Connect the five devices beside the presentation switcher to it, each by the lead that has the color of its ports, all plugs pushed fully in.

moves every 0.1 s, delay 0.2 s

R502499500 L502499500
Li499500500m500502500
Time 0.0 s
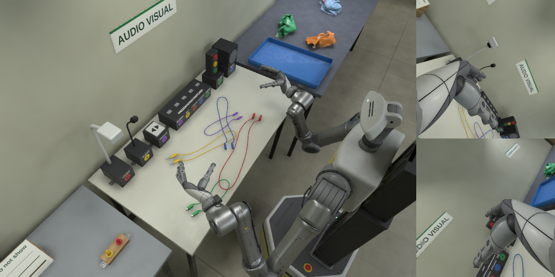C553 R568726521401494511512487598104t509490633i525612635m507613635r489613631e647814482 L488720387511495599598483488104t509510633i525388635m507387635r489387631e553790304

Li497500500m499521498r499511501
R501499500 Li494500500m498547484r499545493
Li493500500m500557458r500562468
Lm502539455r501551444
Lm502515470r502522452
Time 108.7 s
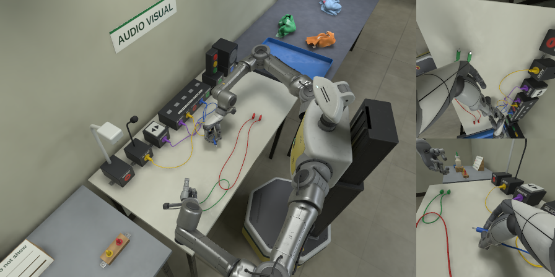C553 R507789466515586451404500470000t518541622i519561623m507547571r490544563e573731568 L476763392495508600499400508012t517469622i518429623m507453580r489456571e545725288

Rt501513494m500501498
R503499505500503499500t501513495m500501499r499502499
R506499513501506498500t501513495
R509498522502510497500t501513495 L502499501
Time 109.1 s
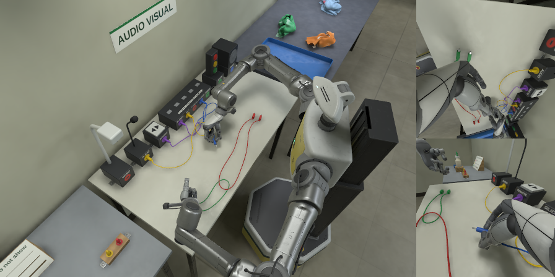C553 R507789466515586451404500470000t518541622i519561623m507548568r489545561e573731568 L476763392495508600499400508012t517469622i518429623m507453580r489456571e545725288

R512498529502512495500t501513494
R514497535503515494500t501513494
R515498538503517493500t501513495
R515497539504518493500t501516494i503485492
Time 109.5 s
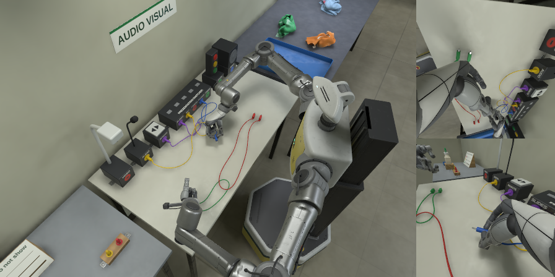C553 R510788474513586451402505483000t518541622i519561623m507549568r488547560e579727571 L476763392495508600499400508012t517469622i518429623m507453580r489456571e545725288

R515498540504518493500t502519491i504482489
R515497540504518493500t502522489i505479487
R515497540504518493500t502525487i505477485e527482507
R515497539504518493500t503527485i506475483
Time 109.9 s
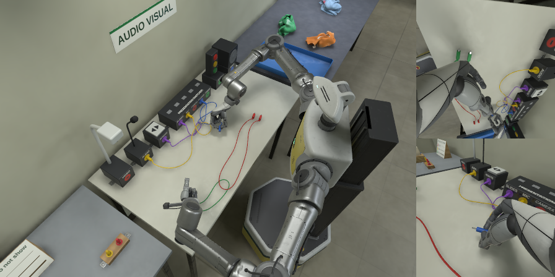C553 R516788490509587452401515508000t518541622i519561623m507549568r488547560e592720576 L476763392495508600499400508012t517469622i518429623m507453580r489456571e545725288

R515498539504518493500t503528484i506474482
R515498539504517493500t503528484
R515497539504517494500t503528484
R515497538503518495500t503528484
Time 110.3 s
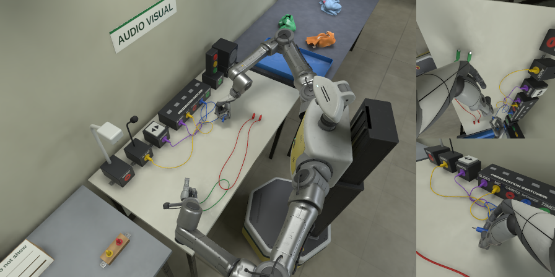C553 R522787506505589454409523534000t518541622i519561623m507549568r488547560e604714579 L476763392495508600499400508012t517469622i518429623m507453580r489456571e545725288

R516498538503518496500t503528484
R516499537504518498500t503528484
R516499538504519500500t502526487i505476485
R515499537504519501500t503528484i506474482
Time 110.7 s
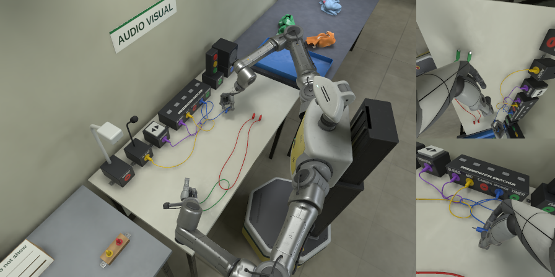C553 R528786522500590457422527556000t518541622i519561623m507549568r488547560e615709579 L476763392495508600499400508012t517469622i518429623m507453580r489456571e545725288

R515498536504519501500t502526487i505476485
R515499536504520501500t503529484i506474482
R515499536504521501500t502526486i505476484
R515499536504520501500t503529484i506474482
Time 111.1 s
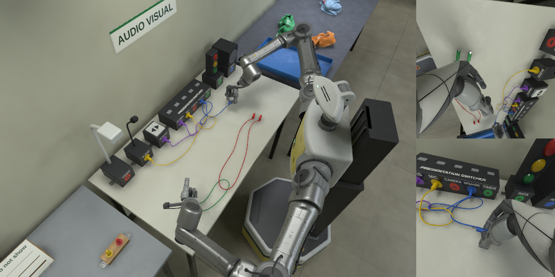C553 R533786537489592463440524576000t518541622i519561623m507549568r488547560e626706579 L476763392495508600499400508012t517469622i518429623m507453580r489456571e545725288

R515498536504520501500t503529484
R515499536504520501500t503529484
R515499536504520501500t502526486i505476484
R515499535504520501500t503529484i506474482
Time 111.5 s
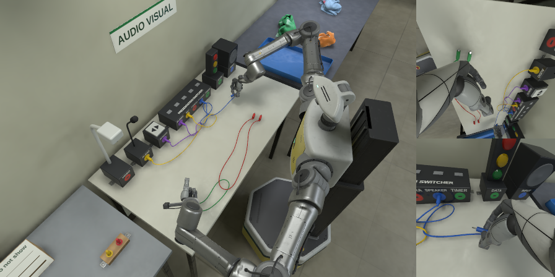C553 R539786552478593472464519591000t518541622i519561623m507549568r488547560e633703577 L476763392495508600499400508012t517469622i518429623m507453580r489456571e544725288

R515499535504520501500t502526486i505477484
R514499534504519501500t503529484i506474482
R513499531504517501500t502528485i505475483
R510499525503514501500t502525487i505477486
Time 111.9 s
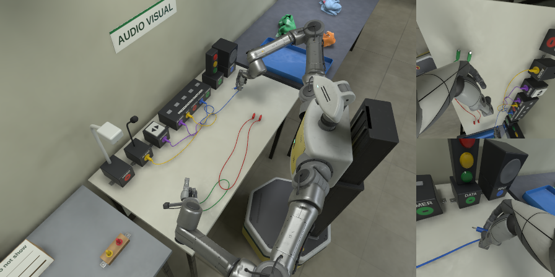C553 R545786567470594484491514599000t518541622i519561623m507549568r488547560e638701576 L476763392495508600499400508012t517469622i518429623m507453580r489456571e544725288

R508499519502511501500t501520491i503482490m500501499r500500499
R505499511t500514493i502487493m500501498r500501498
R503499505501502500500t500513494i501489494m500500499r500500499
Rt500513494
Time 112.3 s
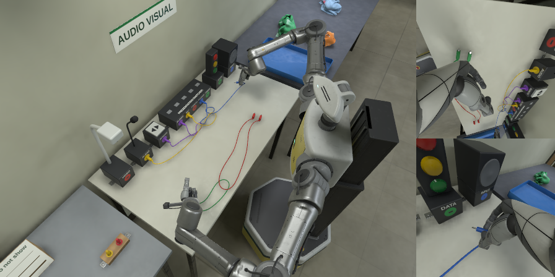C553 R549786579466594494511510599000t518541622i520561623m507549567r488547560e640701576 L476763393495508600499400508012t517469622i518429623m507453580r489456571e544725288

Rt500513494m500500501r500500501
Rt500513494m500500501
Rt500513494
R500499499t500514494
Rt500514494
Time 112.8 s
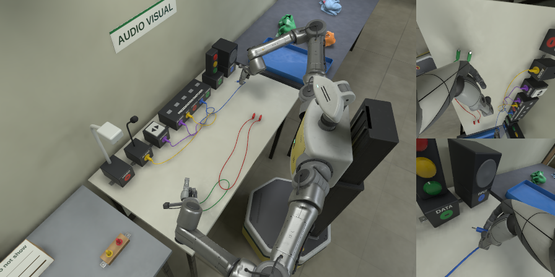C553 R550786580466594496513509599000t518540622i519561623m507549567r488547560e640701576 L476763393495508600499400508012t517469622i518429623m507453580r489456571e544725288

Rt500514494
Rt500513494
Rt500513494
Rt500514494
R502499502500502500500t500514494
R504499507501505501500t500514494
R507499514503508503500t500513494
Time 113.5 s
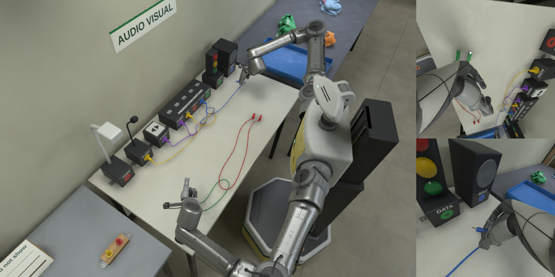C553 R549786580466594496513509599000t518540622i519561623m507549567r488547560e640701576 L476763392495508600499400508012t517469622i518429623m507453580r489456571e544725288

R510499522504512504500t500513494
R512498527505515505500t500514494
R513498530506517505500t500514494
R513499531506517505500t500514494
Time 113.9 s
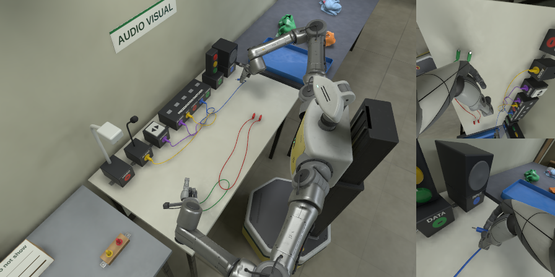C553 R552785585463593502524507597000t518540622i519561623m507549567r488547560e641700575 L476763392495508600499400508012t517469622i518429623m507453580r489456571e544725288

R512500532506517505500t500515494i502487494
R509503530506516505500t500515493i503487493
R502508528505513504500t500514494i502488494
R494513524503509503500t500514494
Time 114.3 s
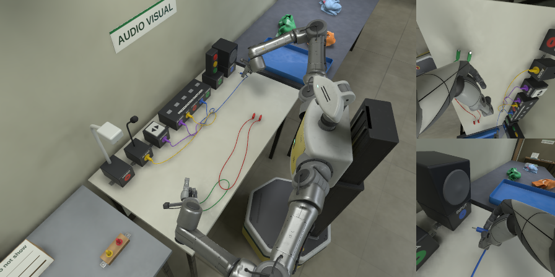C553 R556785599459589519545502589000t518540622i519561623m507549567r488547560e641701575 L476763392495508600499400508012t517469622i518429623m507453580r489456571e544725288

R487517519502505501500t500515494e476511506
R484516514t500518492i503484492e476512506
R483509511t501521490i504481489e479509504
R489506508t502524488i504479487e487508503
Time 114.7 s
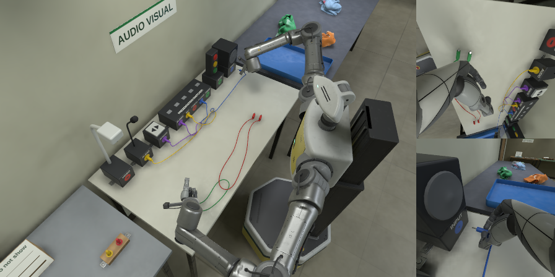C553 R555790609459587528557501582000t518540622i519561623m507549567r488547560e635705578 L476763393495508600499400508012t517469622i518429623m507453580r489456571e544726288

R493501504t501524488
Rt501519491i503484491m500500499
R501499500t500513494i502489495r500500499
R501499500500500501500t500514494
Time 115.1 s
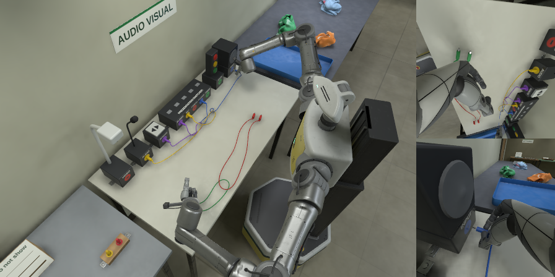C553 R549793613459586529558500582000t518541622i519561623m507549567r488547560e629708579 L476763393495508600499400508012t517469622i518429623m507453580r489456571e544725288

Rt500514494m500500501r501500500
R501499499t500514494
R500499499500500499500t500514494
R498498501499499498500t500514494
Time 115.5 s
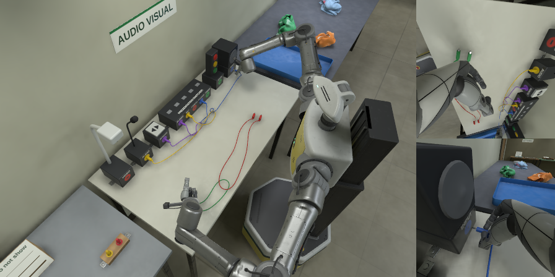C553 R549793613458586529558500582000t518540622i519561623m507549567r489547559e629708579 L476763393495508600499400508012t517469622i518429623m507453580r489456571e544725288

R495498502498499497500t500514494
R495498502498499497500t500514494
R496499502t500514494
R498499502t500514494
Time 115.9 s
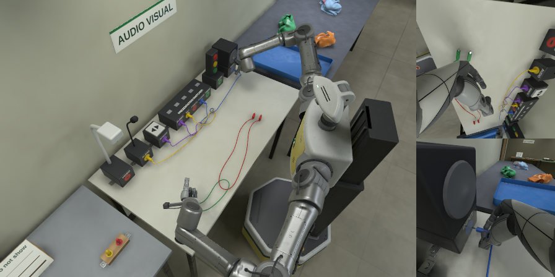C553 R548793614460587528557500582000t518540622i519561623m507549567r489547559e628708579 L476763393495508600499400508012t517469622i518429623m507453580r489456571e544725288

R498498502t500514494
Rt500514494
Rt500514494
Rt500514494
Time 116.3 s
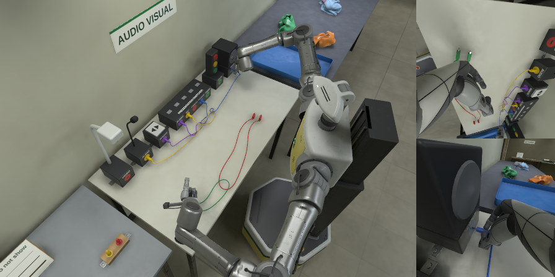C553 R547793615461588527557500582000t518540622i519561623m507549567r489547559e627709579 L476763393495508600499400508012t517469622i518429623m507453580r489456571e544725288

Rt500514494
Rt499514494
R499500501t499514494
R497500502t499514494
R496500503t499514494
R496499503t500517492i503486492
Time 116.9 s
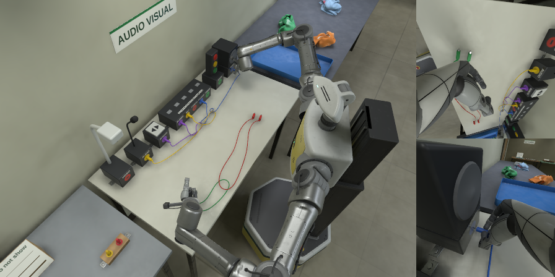C553 R547793615461588527557500582000t518540622i519561623m507549567r489547559e627709579 L476763393495508600499400508012t517469622i518429623m507453580r489456571e544725288

R495499503t501520490i504483490
R495499503t501523489i504480488
R495499503t502525487i505478486
R494500504t502528485i505476484
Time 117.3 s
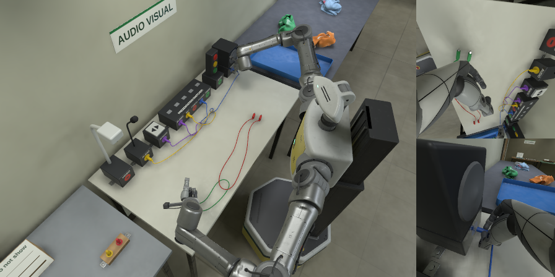C553 R545793616461588527557500582000t518541622i519561623m507549567r489547559e626709579 L476763393495508600499400508012t517469622i518429623m507453580r489456571e544726288

R493500505t502529484i506475483
R493500505t502529484
Rt503529485i506474482
Rt503529485
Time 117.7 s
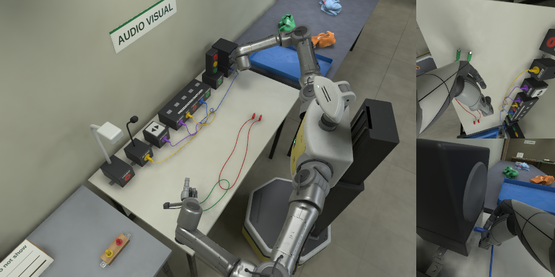C553 R544793617462588527557500582000t518541622i519561623m507549567r489547559e625710580 L476763392495508600499400508012t517469622i518429623m507453580r489456571e544726288

Rt503529485
Rt503529485
R496500503t503529485
R500499500t503529485
R503499498t503529485
R503499498t503528484i506474481
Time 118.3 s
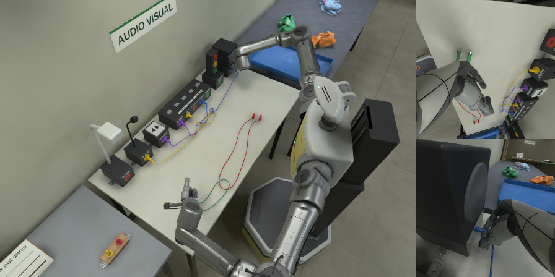C553 R544793617462588527557500582000t518541622i519561623m507549567r489547559e624710580 L476763392495508600499400508012t517469622i518429623m507453580r489456571e544726288

Rt503528484
Rt503528484
Rt503528484
Rt503523489i505478486
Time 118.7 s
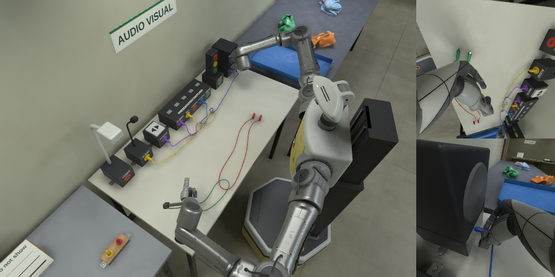C553 R544793616461588527557500582000t518541622i519561623m507549567r489547559e625709580 L476763393495508600499400508012t517469622i518429623m507453580r489456571e544725288

R500499500t501509496i502491495
R498499501t500499500i501500500
Ri500501500
R498498501t500499500
R501492500t500499500i499501500
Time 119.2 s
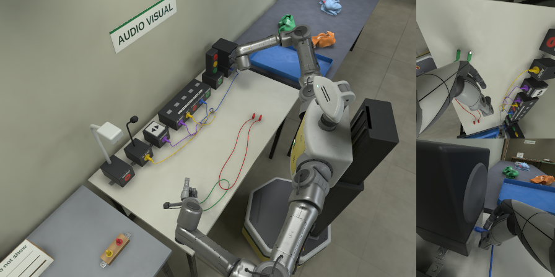C553 R544793617461588527557500582000t518540622i520562623m507549567r489547559e625710580 L476763392495508600499400508012t517469622i518429623m507453580r489456571e545725288

R505483497t500497500i500502500
R515475491t499494500i499506500m500499503r500499503
R523471485t499493500i499507500m500499506r500497506
R528472482m500500506r500497507
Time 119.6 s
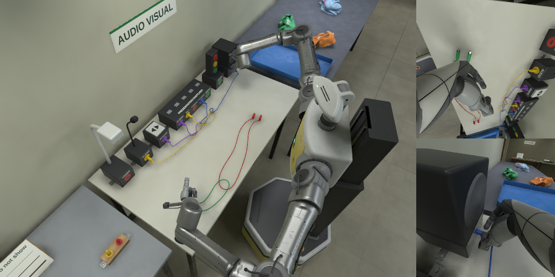C553 R545789616461588527557500582003t518537622i519564623m507549568r489547560e626708579 L476763393495508600499400508012t517469622i518429623m507453580r489456571e544725288

R527476482m500500507r500498507
R522482485m500499506r500499505
R516487489m500500502r500500503
R509493494m500500502r500500502
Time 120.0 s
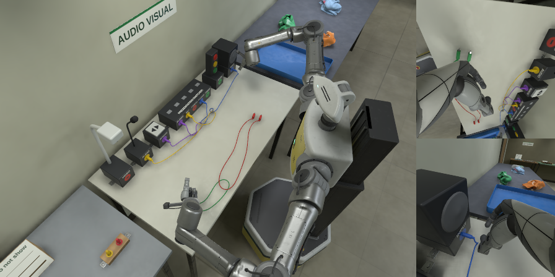C553 R555779609461588527557500583011t517532622i518570623m507548576r490544569e638702576 L476763392495508600499400508012t517469622i518429623m507453580r489456571e545725288

R504497498m500500502
hold
hold
Rm500500501
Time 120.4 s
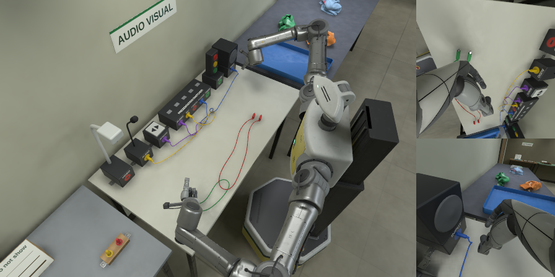C553 R558776607461588527557500582011t517531622i518571623m507547579r489543571e642699575 L476763392495508600499400508012t517469622i518429623m507453580r489456571e544726288

B498505500
B494513500
B489524500
B484534501
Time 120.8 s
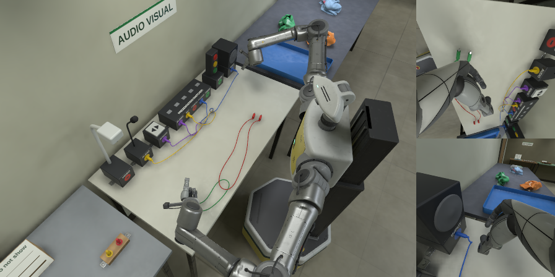C553 R558777606461588526557500582011t517531622i518571623m507547580r489543571e642699574 L476763392495508600499400508012t517469622i518429623m507453580r489456571e545725288

B480544501
B477551501
B474557500
B472561500
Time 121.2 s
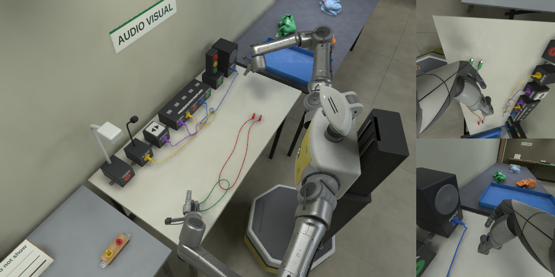C553 R561776590461588526556500583011t517531622i518571623m507547580r489543571e645699560 L479763375495508600499400508012t517469622i518429623m507453580r489456571e548725273

B471564500
B470564501
B471563501
B472560501
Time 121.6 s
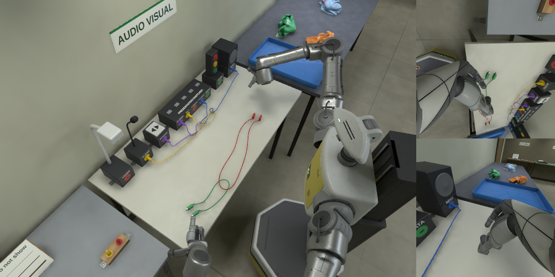C553 R565776562461588526556500583011t517531622i518571623m507547580r489543571e649699534 L484763348495508600499400508012t517469622i518429623m507453580r489456571e552725247

B475556501
B478548501
B481540500
B485531500
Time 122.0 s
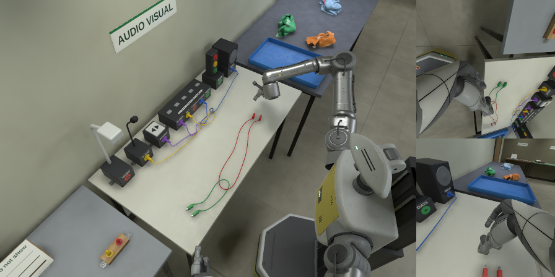C553 R569776536461588527556500583011t517531622i518571623m507547580r489543571e653700507 L488763321495508600499400508012t517469622i518429623m507453580r489456571e557726220

B490521500
B496510500
hold
hold
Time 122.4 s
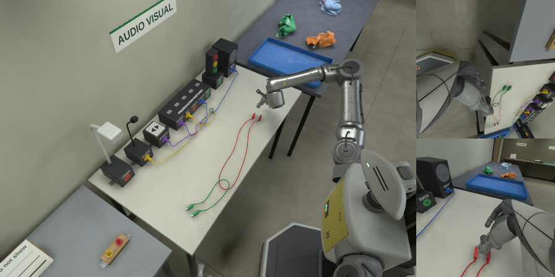C553 R572776523461588527556500583011t517531622i518571623m507547580r489543571e656700493 L491763308495508600499400507012t517469622i518429623m507453580r489456571e560726205

hold
hold
hold
hold
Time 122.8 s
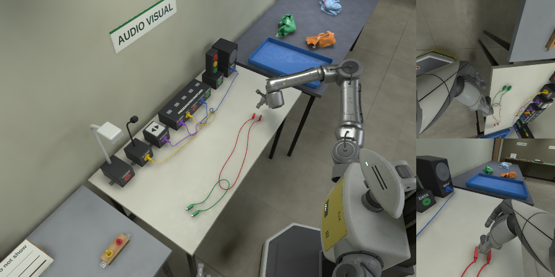C553 R572776524461588526556500583011t517531622i518571623m507547580r489543571e656700492 L491763309495508600499400508012t517469622i518429623m507453580r489456571e560726205

hold
hold
hold
hold
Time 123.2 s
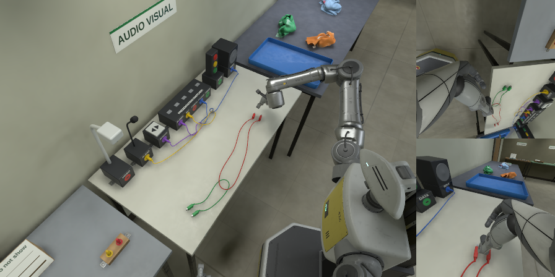C553 R572776524461588526556500583011t517531622i518571623m507547580r489543571e656699492 L491763309495508600499400508012t517469622i518429623m507453580r489456571e560726205

Rt499498502i499503503
Rt497489509i498515510
Rt495474512i498530512
Rt494466508i500531507
Rt495472501i501522500
Ri501510498
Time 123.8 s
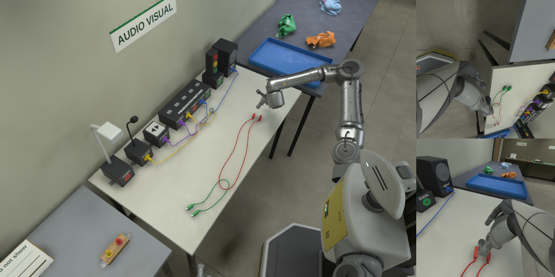C553 R572776524461588526556500583033t514519632i515589635m507547580r489543571e656699492 L491763309495508600499400508012t517469622i518429623m507453580r489456571e560725205

Rt499494499i500504499
hold
Rt501503500i500499500
R497499493500499500500t501507501i500494501
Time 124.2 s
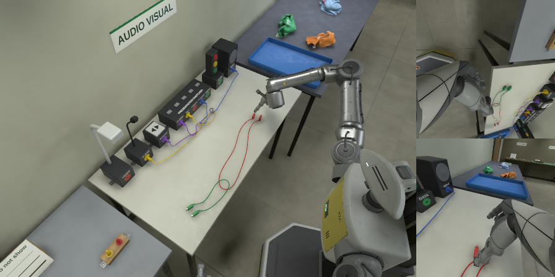C553 R572776524461588526556500583072t509491633i516611635m507547580r489543571e656699492 L491763309495508600499400508012t517469622i518429623m507453580r489456571e560725205

R492500484500497500500t502509501i500492501
R484501473500494501500t502510500i500491500
R479502464499492501500t502510500i500490500
R474502455499490501500t502509500i500490500
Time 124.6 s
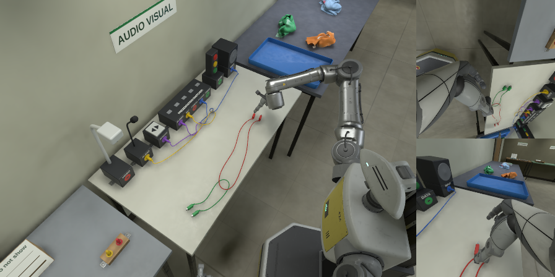C553 R570776521461588526555500584063t510497634i516605636m507547580r489543571e655700492 L491763309495508600499400508012t517469622i518429623m507453580r489456571e560725205

R471502449499489501500t502509500i500490500
R469502446499488502500t502510500i500490500
R468503445499487502500t502510500i500490500
R468503445500487501500t502510500i500490500e456512503
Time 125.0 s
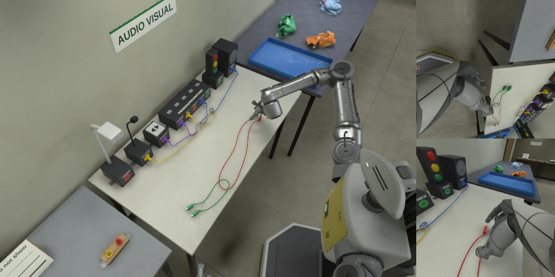C553 R559777504457588520543501590043t512510634i516592636m507547580r489543571e646703495 L491763309495508600499400508012t517469622i518429623m507453580r489456571e560726205

R468502445500487501500t501508500i500489500
R468502444500487502500t501507500i500489500
R468503445500487502500t501507500i500495500
R468503445501487502500t501508500i500495500
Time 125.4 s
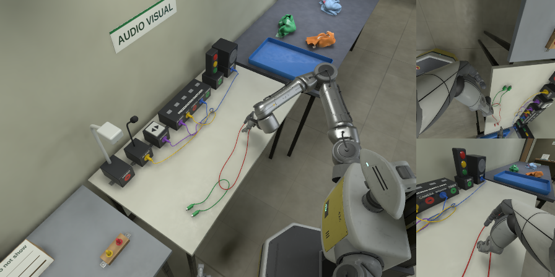C553 R545778481452587511526502596024t514522634i516578636m507547580r489543571e629708496 L491763309495508600499400508012t517469622i518429623m507453580r489456571e560725205

R468503445502487502500t500506499i501491498m500500499
R468503445503487502500t500499500i500499500m499500500e443514482
R468503445503487502500t500500501i499500500e445511479
R468503445503487502500t501509498i501492498m500500499r500500499
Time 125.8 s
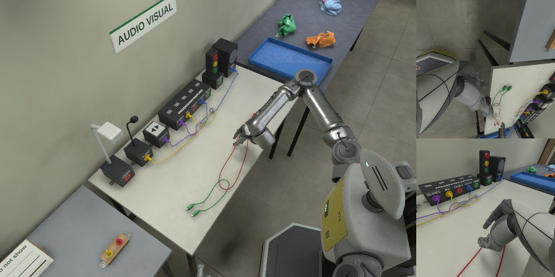C553 R531780458449586504508501600011t515531634i517569635m507547580r489543571e608715493 L491763309495508600499400508012t517469622i518429623m507453580r489456571e560725205

R468502445504487503500t500501500i499500500m501500500r499500500
R469502445504486503500t500499500r500500501
R469503446504486503500i499505501m500500501r500500501e454505464
R469503446505487504500e454495459
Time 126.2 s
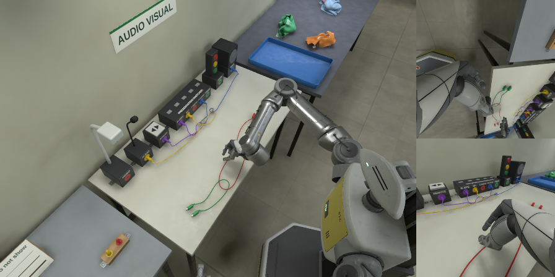C553 R517781436447585499490495599004t516535633i517564634m507547579r489543571e585720483 L491764309495508600499400508012t517469622i518429623m507453580r489456571e560725205

R468502445505487504500e458496458
R469502445505486503500e462493456
R470503448505486503500e467491456
R472501453505488504500
